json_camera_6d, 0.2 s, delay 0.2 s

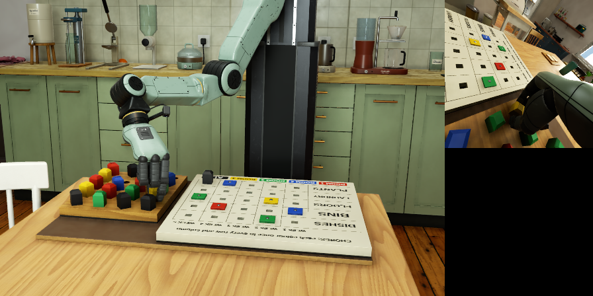R -162 104 1234, 0 97 23, 47 21 -86, 18, tips 19 30 148, 20 83 150, 8 52 89, -13 49 80. Camera 463, 1 -97 -25
{"arm": {"position": [-0.162, 0.104, 1.234], "rotation": [0.885, -0.108, 0.453, 0.466, 0.207, -0.860], "gripper": 0.018, "thumb": [0.019, 0.030, 0.148], "index": [0.020, 0.083, 0.150], "middle": [0.008, 0.052, 0.089], "ring": [-0.013, 0.049, 0.080]}}

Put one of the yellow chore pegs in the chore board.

{"arm": {"position": [-0.161, 0.104, 1.234], "rotation": [0.885, -0.106, 0.453, 0.466, 0.206, -0.861], "gripper": 0.011, "thumb": [0.019, 0.034, 0.148], "index": [0.020, 0.078, 0.150], "middle": [0.007, 0.052, 0.089], "ring": [-0.014, 0.049, 0.079]}}
